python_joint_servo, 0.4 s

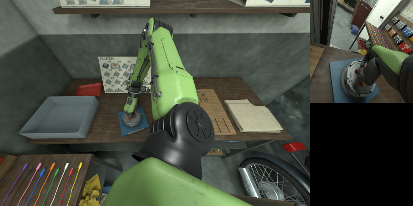R joints -62 122 98 38 42, 354 -342 96, -1 1 -100, -1 100 1, 0, tips 17 35 107, 19 56 108, 7 44 70, -10 41 62. Torso joints 791. Base. Head -66 52. Camera 80 -69 690, 25 -56 -79, -91 -41 0
arm.servo_j([-1.079, 2.127, 1.712, 0.666, 0.725])
arm.gripper.move(0.000)
arm.move_thumb(0.017, 0.035, 0.107)
arm.move_index(0.019, 0.056, 0.108)
arm.move_middle(0.007, 0.044, 0.070)
arm.move_ring(-0.010, 0.041, 0.062)
torso.move(0.791)
base.move(0.000, 0.000, 0.000)
head.move(-1.153, 0.909)

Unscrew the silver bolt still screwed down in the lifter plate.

arm.servo_j([-1.079, 2.126, 1.712, 0.663, 0.723])
arm.gripper.move(0.004)
arm.move_thumb(0.017, 0.033, 0.105)
arm.move_index(0.020, 0.060, 0.108)
arm.move_middle(0.007, 0.044, 0.069)
